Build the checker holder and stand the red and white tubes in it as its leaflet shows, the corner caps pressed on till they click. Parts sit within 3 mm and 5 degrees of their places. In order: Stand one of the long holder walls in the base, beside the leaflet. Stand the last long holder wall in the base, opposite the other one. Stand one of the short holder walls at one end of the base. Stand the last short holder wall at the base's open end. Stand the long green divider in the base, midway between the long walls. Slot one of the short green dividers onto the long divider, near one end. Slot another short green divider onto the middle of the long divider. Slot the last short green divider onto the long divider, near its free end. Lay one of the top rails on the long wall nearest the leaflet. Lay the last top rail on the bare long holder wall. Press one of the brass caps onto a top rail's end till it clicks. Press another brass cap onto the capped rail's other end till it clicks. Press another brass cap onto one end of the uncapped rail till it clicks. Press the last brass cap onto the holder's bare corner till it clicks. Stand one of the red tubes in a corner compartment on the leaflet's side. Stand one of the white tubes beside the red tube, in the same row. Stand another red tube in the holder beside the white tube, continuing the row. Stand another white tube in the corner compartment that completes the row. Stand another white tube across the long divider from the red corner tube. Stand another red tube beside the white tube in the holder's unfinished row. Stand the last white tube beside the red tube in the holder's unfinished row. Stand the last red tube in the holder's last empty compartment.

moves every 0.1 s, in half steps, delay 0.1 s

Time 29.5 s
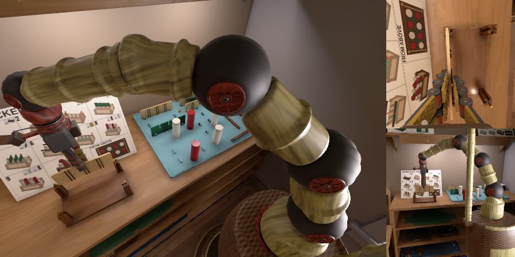C545 R418631331501600499553499415007e517532308

R503504499
R503502499
hold
hold
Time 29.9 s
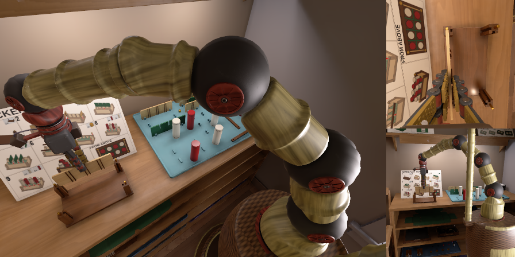C545 R418633331501600499553499415007e517533308

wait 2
R503506499
R503516499
R503528499
R503534499
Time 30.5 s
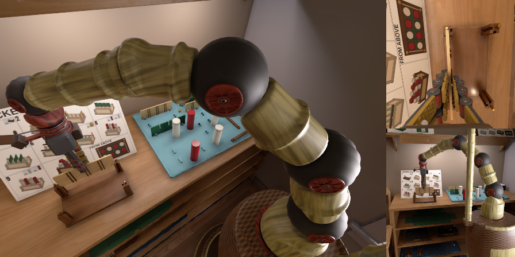C545 R418636331501600499553499415007e516534308

R503540499
R503538499
R503530499
R503522499
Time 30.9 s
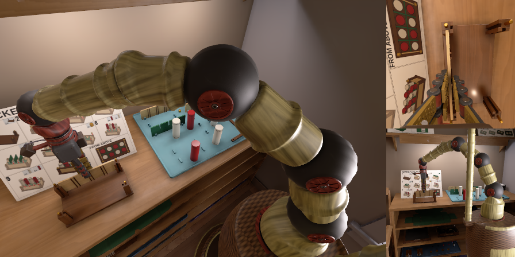C545 R418644331501600499553499415007e514536309

R502510501
hold
R503498499
hold
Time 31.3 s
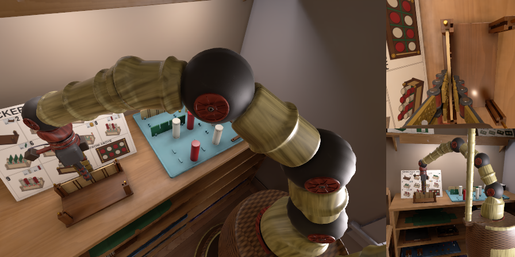C545 R418647331501600499553499415007e513537309

R503498499500500500511
hold
hold
hold
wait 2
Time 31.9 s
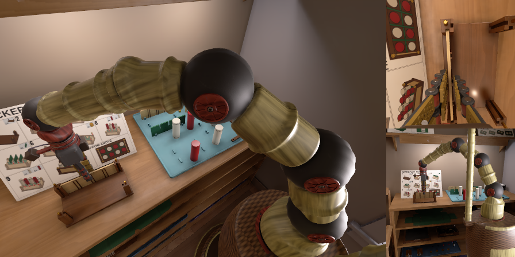C545 R418647331501600499553499415018e513537309

R503492499
R503480499
R503462502499500502508
R509444508
